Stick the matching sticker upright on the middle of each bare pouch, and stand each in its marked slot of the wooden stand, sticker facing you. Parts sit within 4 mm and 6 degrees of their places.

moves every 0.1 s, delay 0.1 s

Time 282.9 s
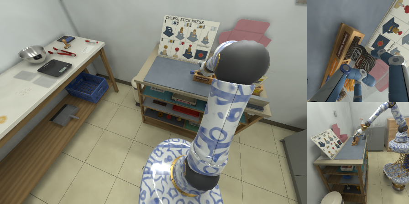C555 R585631408528568567528427563062t500528602i539522647m461522647e544540303

hold
hold
hold
hold
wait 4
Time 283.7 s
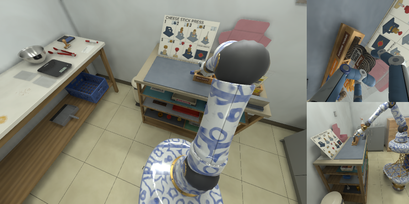C555 R585631408528569567528427563062t500528602i539522647m461522647e544540303

hold
hold
hold
hold
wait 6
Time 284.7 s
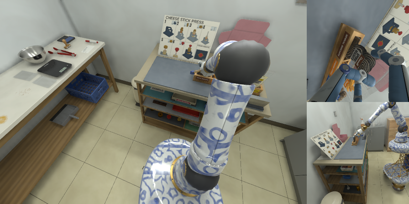C555 R585631408528569567528427563062t500528602i539522647m461522647e544540303

hold
hold
hold
hold
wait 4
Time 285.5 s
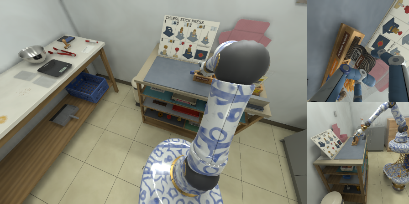C555 R585631408528569567528427563062t500528602i539522647m461522647e544540303

hold
hold
hold
hold
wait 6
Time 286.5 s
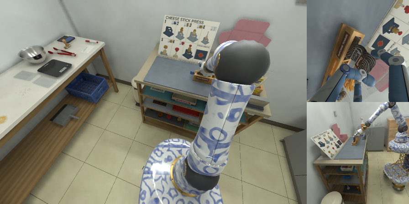C555 R585631408528569567528427563062t500528602i539522647m461522647e544540303

hold
hold
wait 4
Ri516509500m485509500
hold
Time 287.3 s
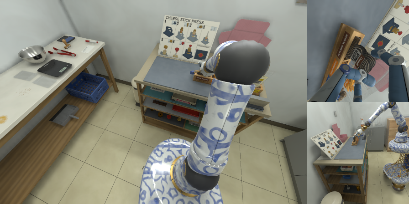C555 R585631408528569567528427563065t500528602i541523647m459523647e544540303

Ri515509499
Ri510506499
hold
Ri503502500
